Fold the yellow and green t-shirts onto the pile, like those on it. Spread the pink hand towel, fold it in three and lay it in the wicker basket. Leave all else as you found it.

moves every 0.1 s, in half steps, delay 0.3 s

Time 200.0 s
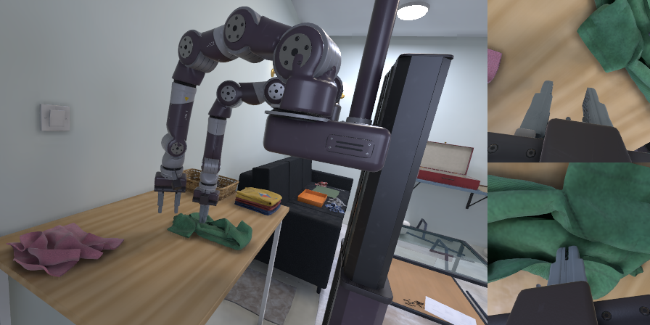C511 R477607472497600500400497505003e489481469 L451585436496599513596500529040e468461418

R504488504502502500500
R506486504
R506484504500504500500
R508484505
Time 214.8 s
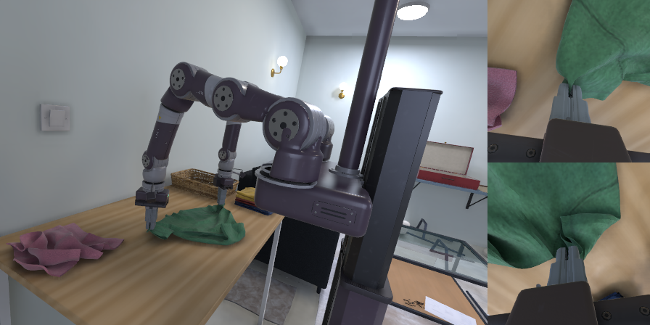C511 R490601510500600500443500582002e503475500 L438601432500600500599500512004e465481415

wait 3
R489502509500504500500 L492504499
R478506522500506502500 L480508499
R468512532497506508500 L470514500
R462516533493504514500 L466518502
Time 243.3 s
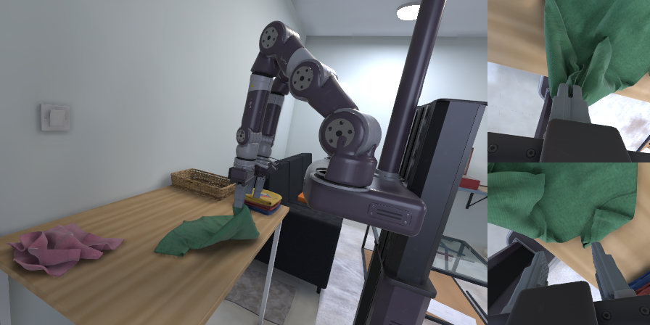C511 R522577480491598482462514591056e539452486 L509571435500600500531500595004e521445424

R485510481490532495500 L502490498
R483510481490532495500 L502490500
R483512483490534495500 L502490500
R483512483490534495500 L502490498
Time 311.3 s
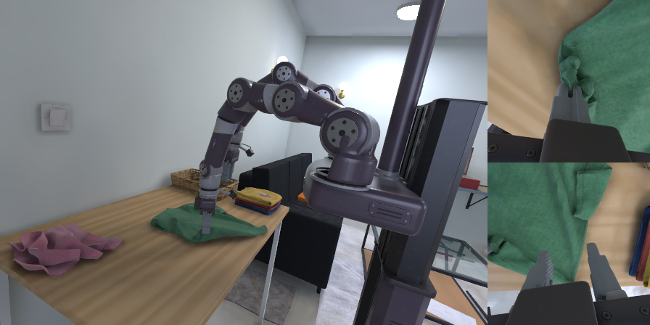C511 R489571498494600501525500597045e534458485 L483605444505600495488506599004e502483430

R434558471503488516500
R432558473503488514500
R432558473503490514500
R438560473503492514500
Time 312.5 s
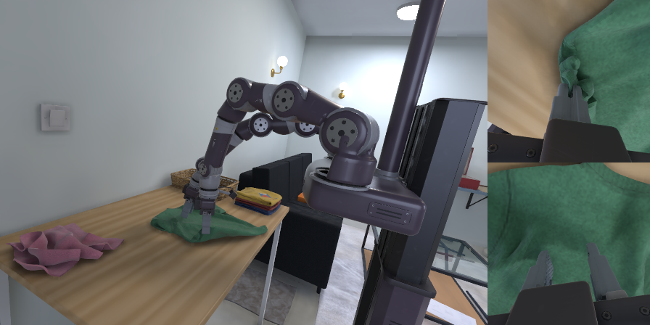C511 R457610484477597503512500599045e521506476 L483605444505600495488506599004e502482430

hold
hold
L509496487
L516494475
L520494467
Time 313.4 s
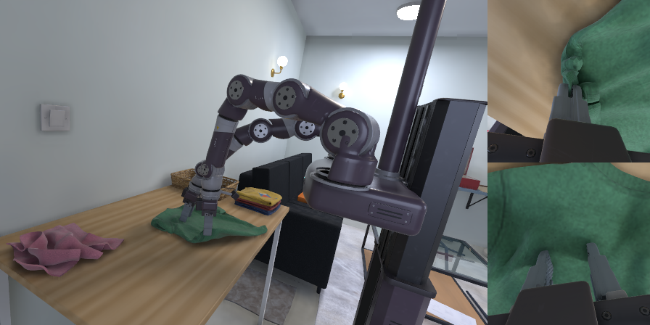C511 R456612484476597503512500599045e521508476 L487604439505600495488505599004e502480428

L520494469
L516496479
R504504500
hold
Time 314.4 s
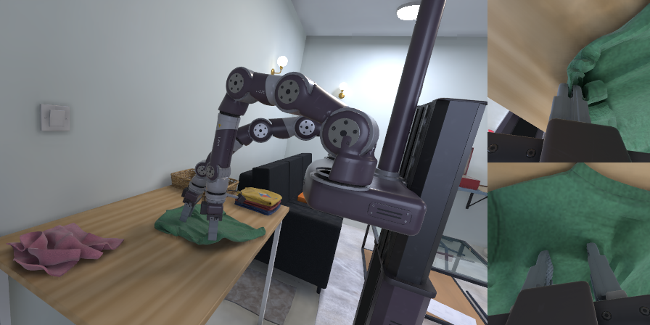C511 R457612484476597503512500599045e521508476 L491602432504600496487505599004e502477426

R502510502 L518496469494500494500
L520496467495500492500
L520496467495502492500
L523496466495502490500
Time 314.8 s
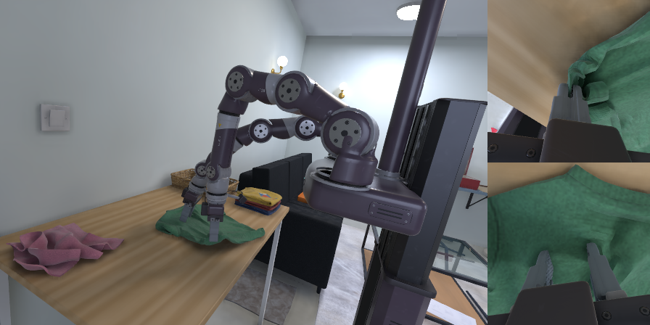C511 R457612484476597503512500599045e521509476 L493602428506600495488505599004e501475423

L525496466
L520498475
L515500485494502494500
hold
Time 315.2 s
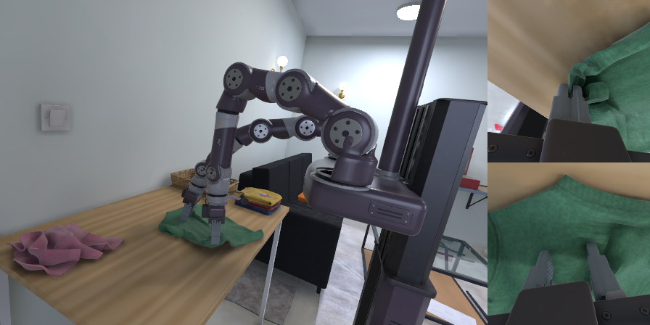C511 R457612483476597503513500599044e521509476 L495601423509599495487506599005e499474420

hold
hold
hold
hold
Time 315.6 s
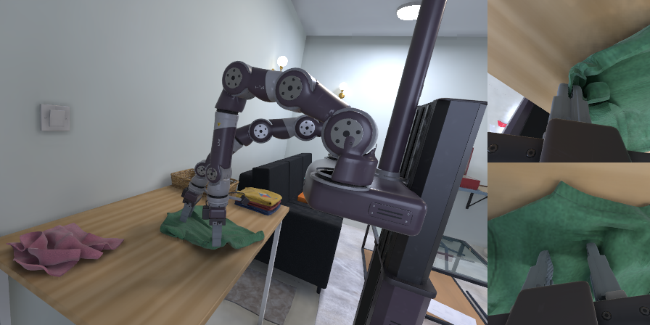C511 R457612483476597503513500599044e521509476 L496601421510599494488507599004e499475420

hold
hold
L511498493496502496509
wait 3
L502500498
L502500496
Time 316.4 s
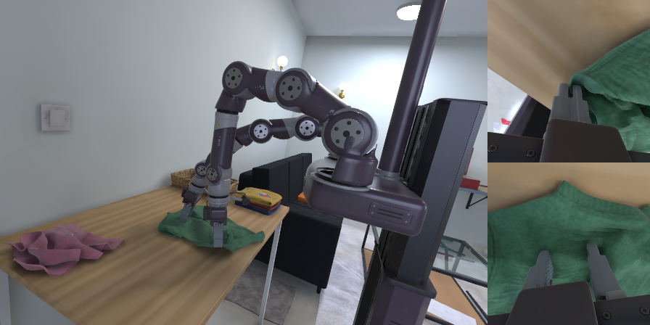C511 R456612484476597503513500599045e521509476 L497601420512599493489509599004e499475420

L504500494
L504498494
L504498496
L504498496
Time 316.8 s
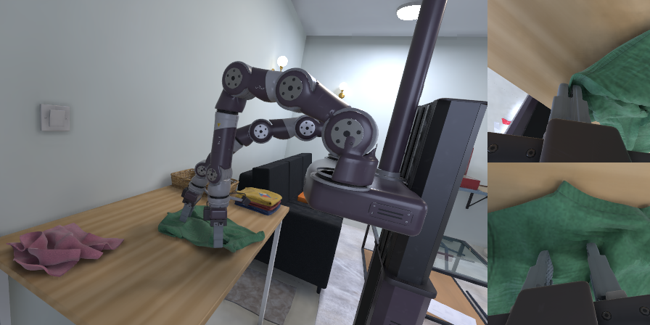C511 R456612484476597503513500599045e521509476 L497601420512599493489509599004e499475420

hold
hold
hold
hold
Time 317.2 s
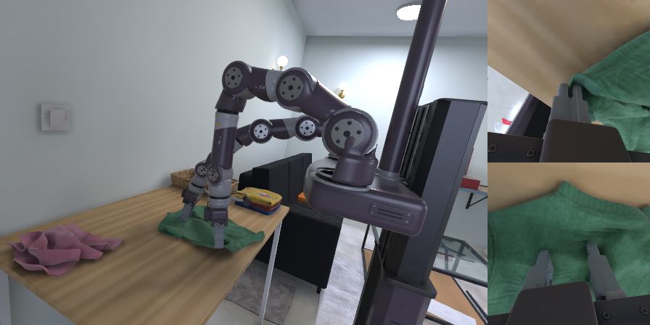C511 R456612484476597503513500599045e521509476 L498601419512599493489509599004e499474419

hold
R510484503 L500500500500500500504
R514460503
R512440503 L502498500500500500504
R518434503
R537438509500502496500
R557446514499506492500
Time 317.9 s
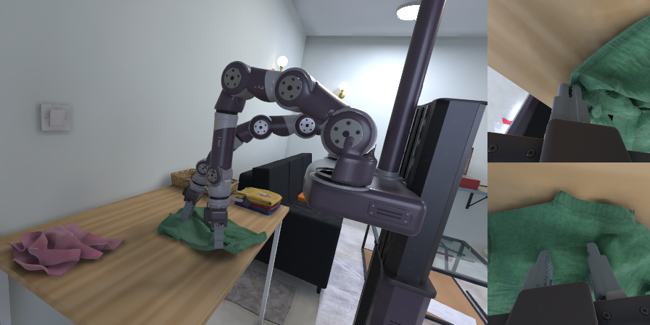C511 R458607484476597503512500599045e521499476 L498601419512599493489509599003e499474419

R569450519499508490500
R571452519499508490500
R571450517499508490500
R571450517497508490500
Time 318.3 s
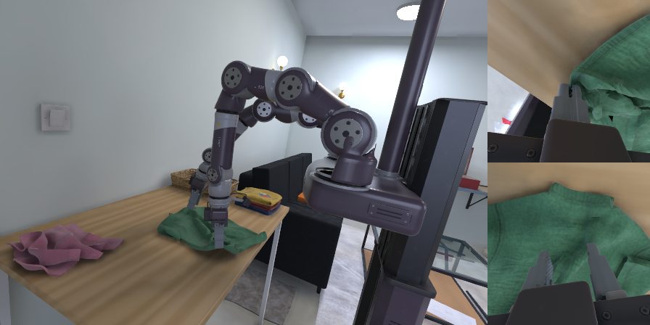C511 R466595486478598503515500599045e523483478 L498601419512599493489509599003e499474419

R573450517497508490500
R571450517499508490500
R571450519499508490500
R573452517499508488500
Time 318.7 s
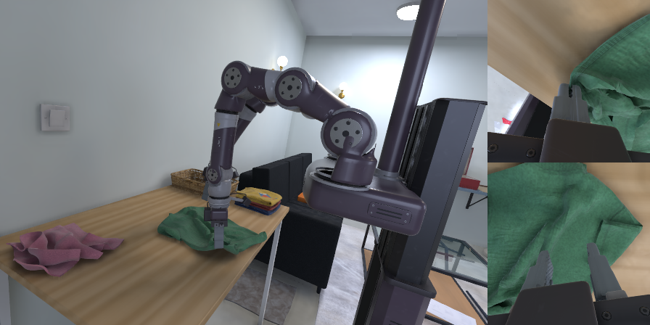C511 R480585490484599503520500598045e528469481 L498601419512599493489509599003e499474419

R580464508497510488500
R588474500497510488500
R593480495497510488500
R593480495495510486500
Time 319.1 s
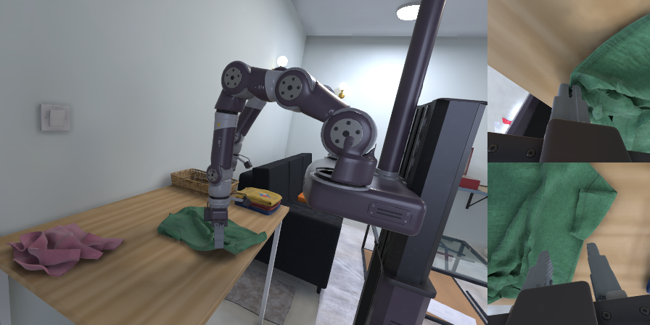C511 R492577493490599503525500597045e533460483 L498601419512599493489509599003e499474419

R593480495495510486500
R593482495495510486500
R593482495497510488500
R587482494497510488500
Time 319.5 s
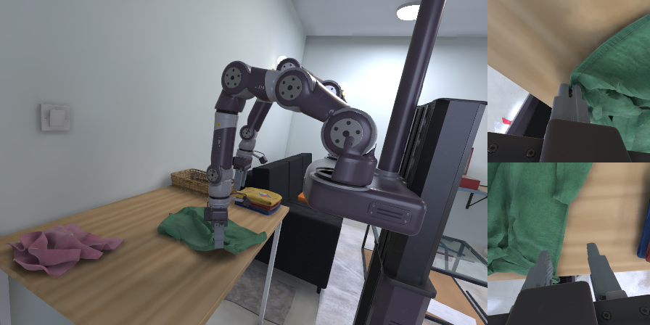C511 R512571492499600500532500595045e541450484 L498601419512599493489509599003e499474419

R559488494
R524494498
hold
hold
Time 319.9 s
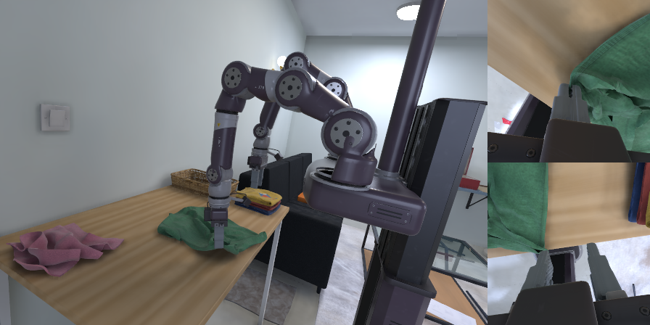C511 R530568491507600497539500592045e547444485 L498601419512599493489509599003e499474419

hold
L502498498
R504502496500498500505
R507514484498486500500
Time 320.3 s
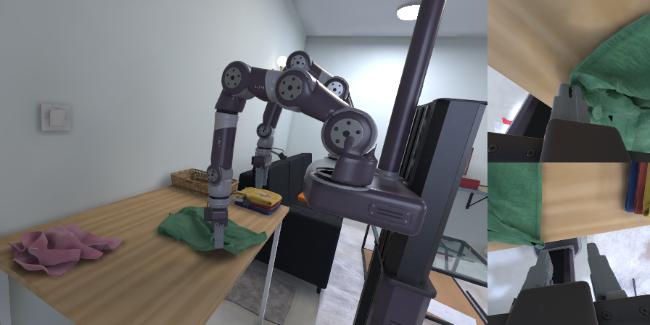C511 R531568491508600497539500592045e547444485 L498601419512599493489509599003e499475419

R510528471498470500500
R511534463498462500500
R511536461498462500500
R511536463498462500500
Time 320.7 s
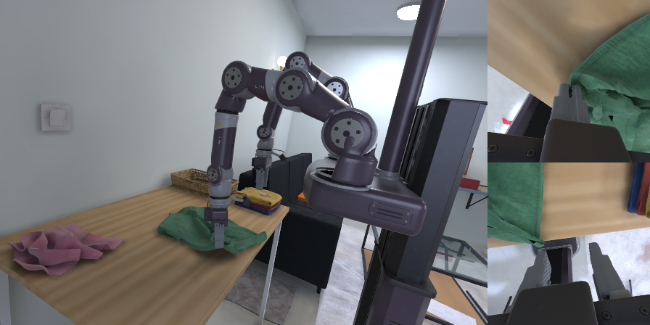C511 R532571488509600497529501596050e545447484 L498601419512599493489509599003e499474419

R511536463498462500500
R513536463496462500500
R513536463496462502500
R513534463498462502500
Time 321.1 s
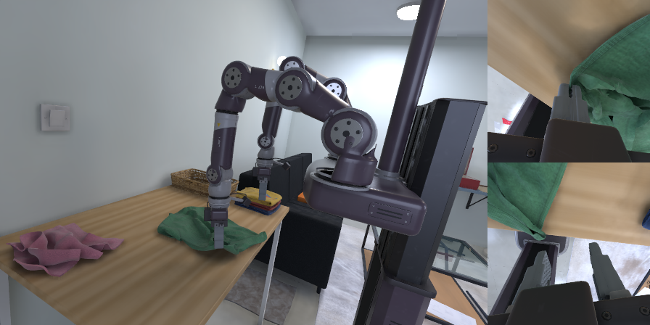C511 R534579481510599498502502600050e539453479 L498601419512599493489509599003e499474419

R511534463498462500500
R509534465498462500500
R511536465498462500500
R511534465496462500500
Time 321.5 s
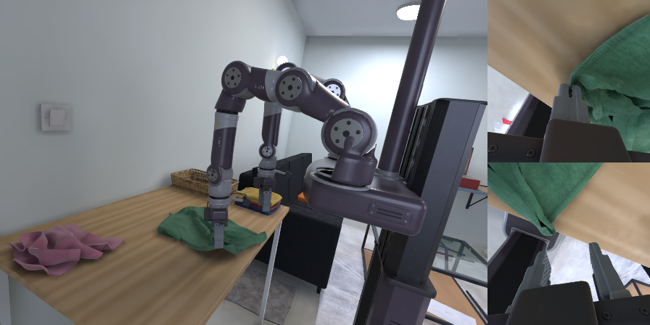C511 R536587473510599499474504596050e535460472 L498601419512599493489509599003e499474419

R510532467496464502500
R506518478496478502500
hold
R500498500
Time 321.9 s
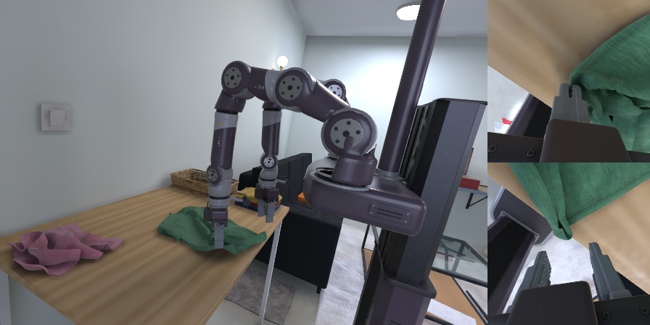C511 R538595465511599500449505586050e535468464 L498601419512599493489509599003e499474419

R502498502500500500500
hold
hold
hold
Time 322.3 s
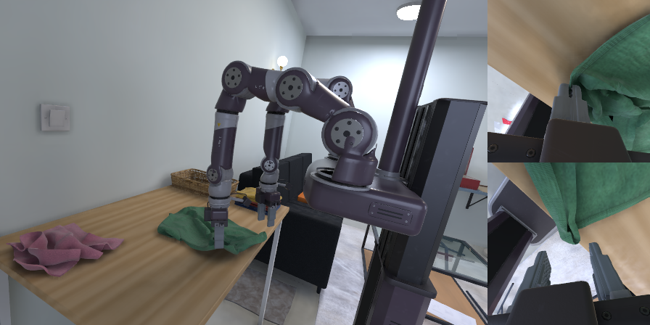C511 R538595464510599499446506584050e538469464 L498601419512599493489509599003e499474419

R498508500492502497497
R498516500484502495497
R498520500478500494500
R496522500474500494500
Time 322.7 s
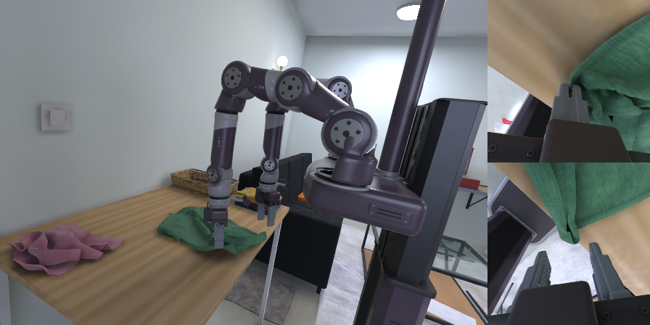C511 R538595464511599499446507584050e538469464 L498601419512599493489509599003e499474419

R494528500468502494500
R496530498474502496500e518552535 Le498500500
R498530498
R502530498498500500500
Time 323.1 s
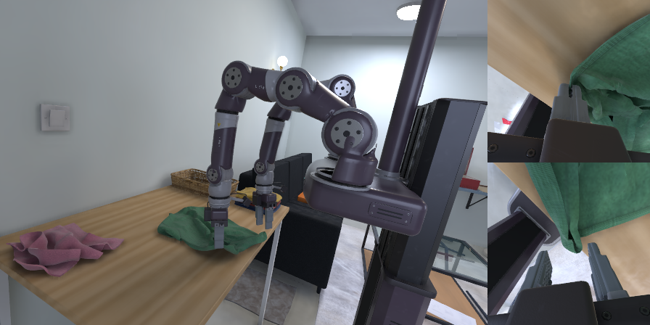C511 R537601464516597480448526581047e544478474 L498601419512599493489509599003e499474419

R504530498
R504522498
hold
hold
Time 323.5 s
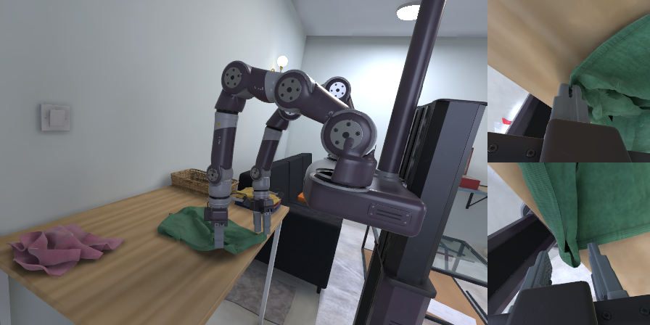C511 R537608464517595474448531580047e544486476 L498601419512599493489509599003e499474419

hold
R502498498500500500493
hold
R500498500500500500493
hold
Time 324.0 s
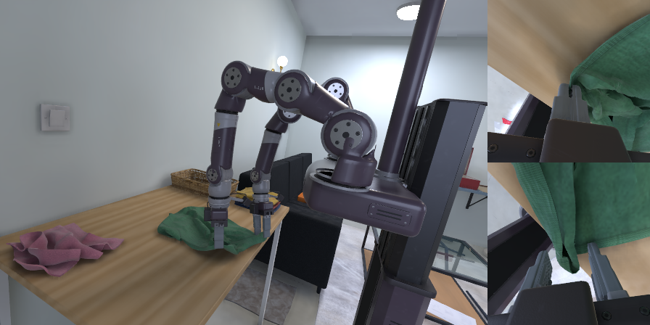C511 R537609464517595474448531580047e544487476 L498601419512599493489509599003e499474419

R502498500500500500493
hold
R502500498500500502493
hold
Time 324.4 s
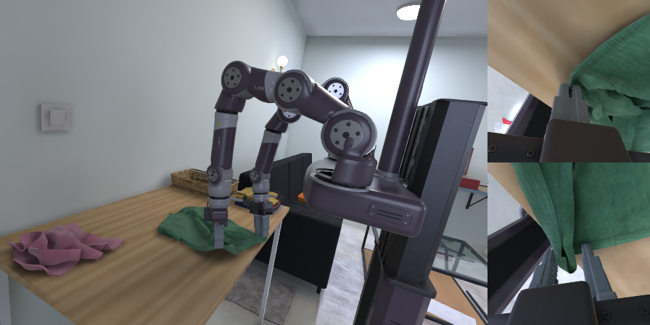C511 R537609464517595474448531580026e544487476 L498601419512599493489509599003e499474419

R502498500500500500493
hold
R500498500500500500496
hold
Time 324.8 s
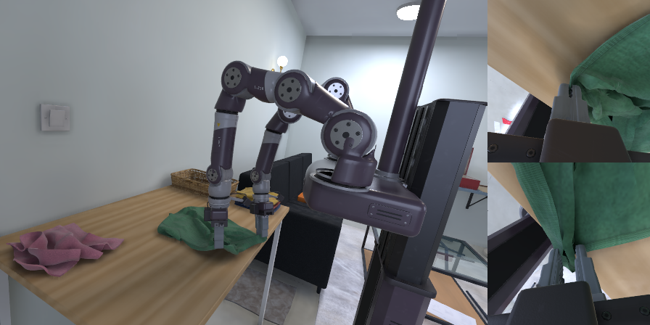C511 R537609464516595474448531580012e545487476 L498601419512599493489509599003e499474419

R502498498500500500497
hold
R502500500
hold
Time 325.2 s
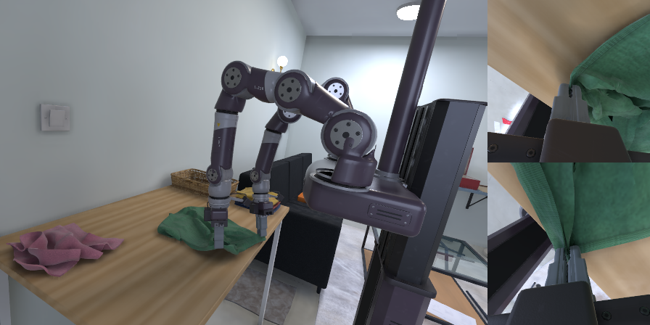C511 R537609464517595474448531580003e544487476 L498601419512599493489509599003e499474419

hold
R502498500500500500504
hold
hold
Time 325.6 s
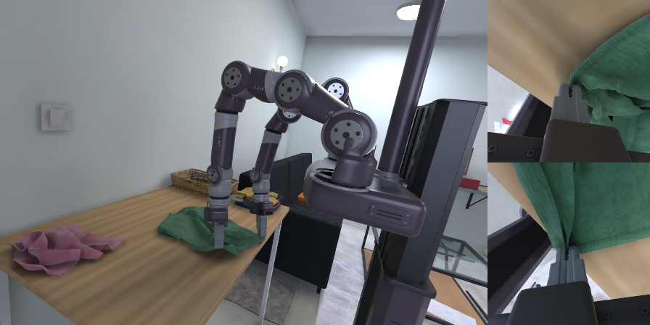C511 R537609464517595474448531580003e544487476 L498601419512599493489509599003e499474419

hold
R491466511514494503500 L496474502500494502500
R482432525528486506500 L492448505500490502500
R478412530534482506500 L492434505500488500500
R476412530532484506500 L492436505498488500500
R468414532522486508500 L485434509500482504500
R460418533509486509500 L479430515503478508500
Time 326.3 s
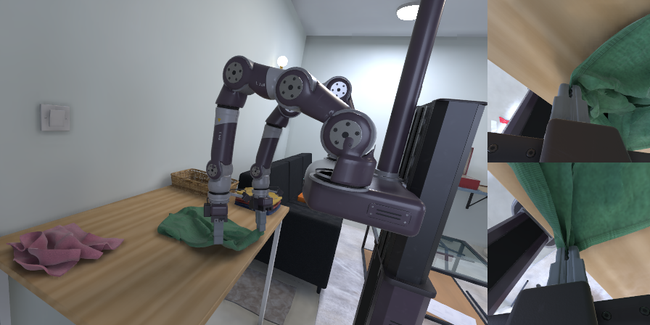C511 R534600467515598486443520580003e544474472 L496594420511599493484509598003e501467418

R457418535503486508500 L477428516505476510500
R457418535501488508500 L477426516505476510500
R458416533499488510500 L477426514505476510500
R458416533499488510500 L477428514505476510500
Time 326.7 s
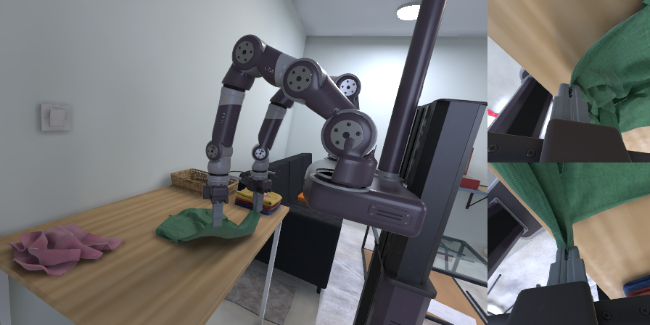C511 R527583474510599500434507575003e548460472 L493580422508600496471506595003e507454414

R456416533501488510500 L477428514505476510500
R454418533501488510500 L473426516505476510500
R447416534505488516500 L462424521509478515500
R439416536508488525500 L452420529515480519500
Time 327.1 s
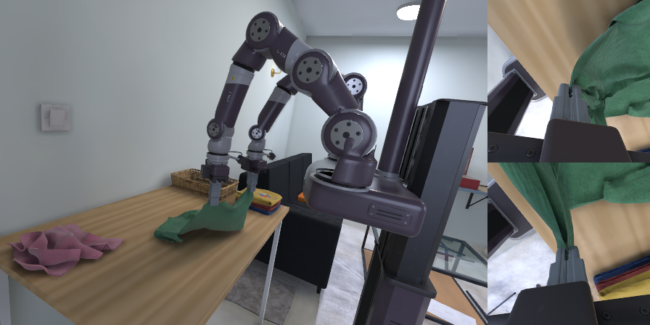C511 R519568480504600500428503570003e553452475 L488567425502600500456501590003e512446411

R437416538512488529500 L446416530518480523500
R437416536512488531500 L444416530518480523500
R435414535512488531500 L444416530518480523500
R435414535512488531500 L444416530520480524500
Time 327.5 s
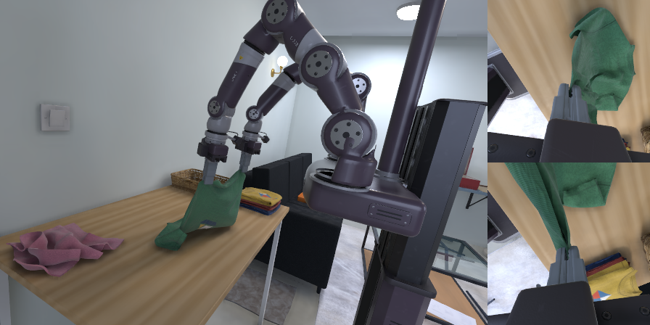C511 R506549488490599503423490563003e561442476 L478549430489599508442487580003e522435405

R435412537512488531500 L442414530520480524500
R435416535512488531500 L442414530519482521500
R437422534514492529500 L442422532518486523500
R438430532514494527500 L440430532518490523500
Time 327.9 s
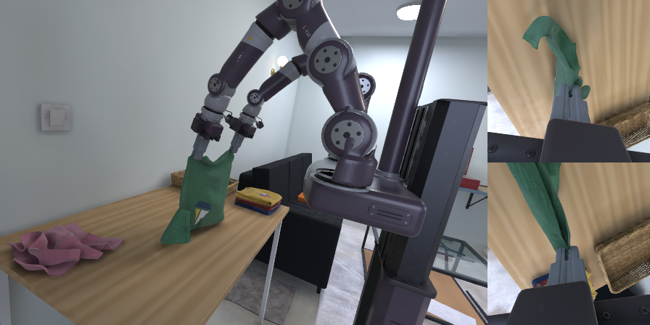C511 R493532496468594509422468554003e567437477 L466532436470594518435467568003e529430401

R438434532514494527500 L438436532518494523500
R437436534514494527500 L437436534518494523500
R437436534516496527500 L437436534518494525500
R440436532516496527500 L440434532518494525500
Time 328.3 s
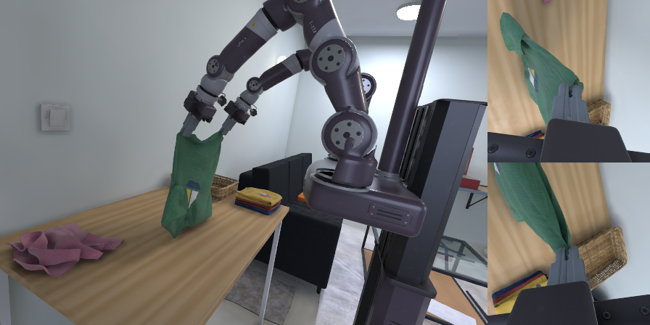C511 R479516503450585515427449545003e568436477 L453516443454585526435448556003e530428400

R440434530514496527500 L440434530518494525500
R444438528512496527500 L444438528518494523500
R465460518509496519500 L465460518513498515500
R487484507 L487484507
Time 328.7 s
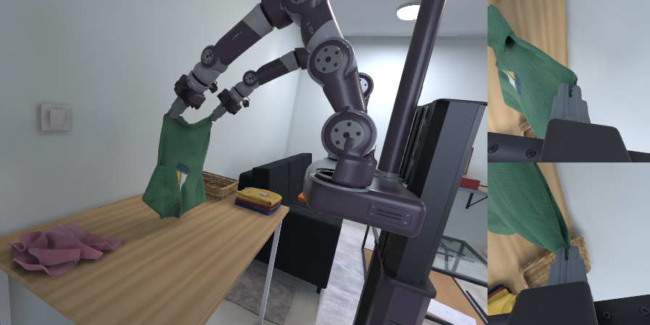C511 R466503510434572521437432536003e565436479 L440503450440573533443432546003e529429401

R502496500502500502500
L504498498500500502500
hold
L502498498
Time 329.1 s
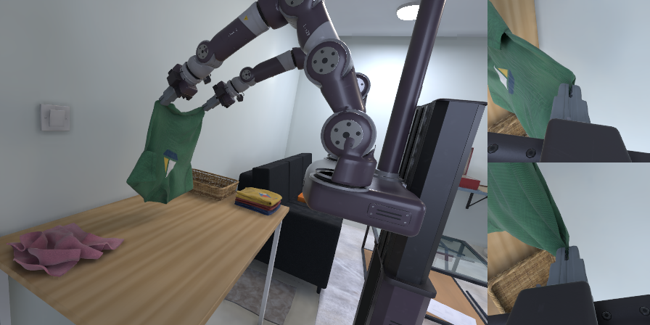C511 R459497513427564523443424532003e564437480 L433497453433565537449424540003e528430401

hold
hold
hold
hold
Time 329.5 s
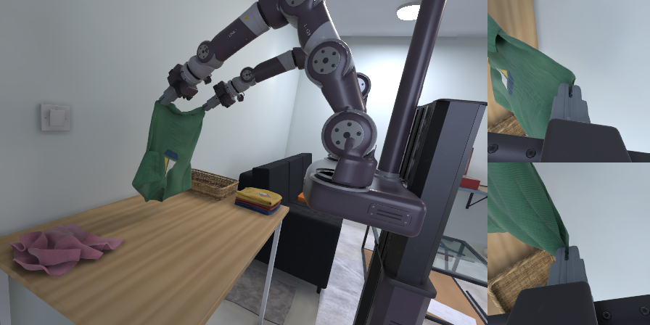C511 R459497513427564523443424532003e564437479 L433497453433564537449424541003e528430401

hold
hold
hold
hold
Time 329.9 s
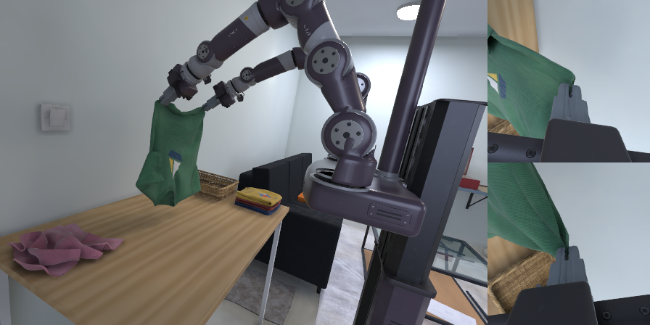C511 R459497513427564523443424532003e564437479 L433497453433564537449424541003e528430401

hold
hold
hold
hold
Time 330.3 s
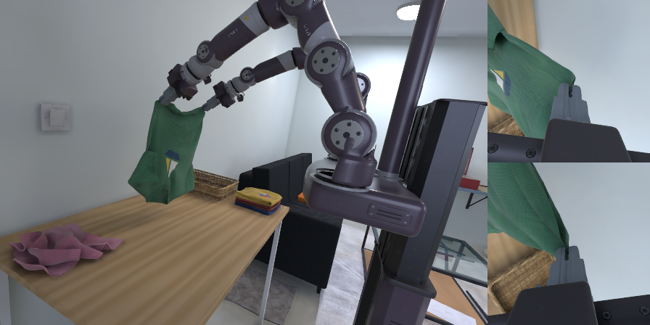C511 R459497513427564523443424532003e564437479 L433497453433564537449424541003e528430401

hold
hold
hold
hold
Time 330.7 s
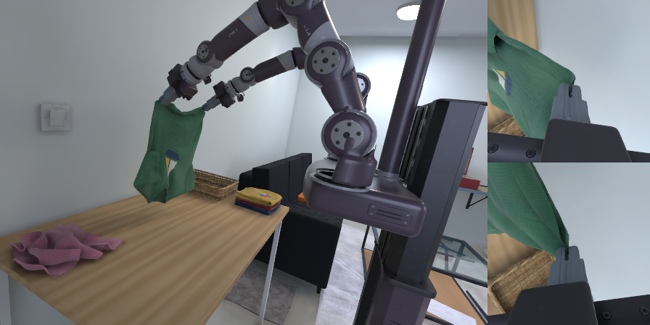C511 R459497513427564523443424532003e564437479 L433497453433564537449424541003e528430401

hold
hold
hold
hold
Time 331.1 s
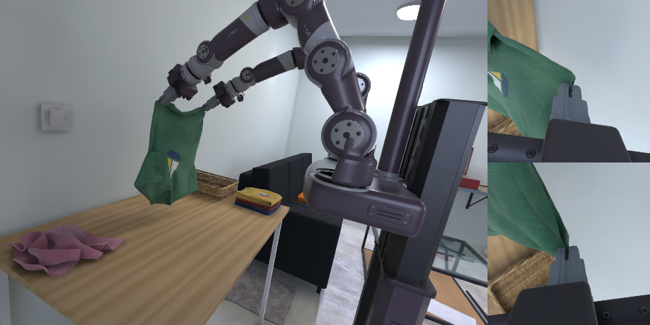C511 R459497513427564523443424532003e564437479 L433497453433564537449424541003e528430401

hold
hold
hold
hold
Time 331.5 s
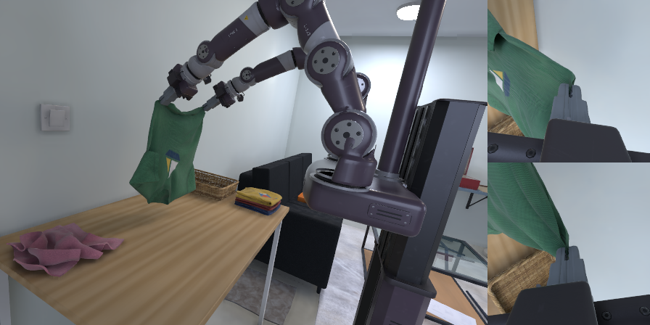C511 R459497513427564523443424532003e564437479 L433497453433564537449424541003e528430401

hold
hold
hold
hold
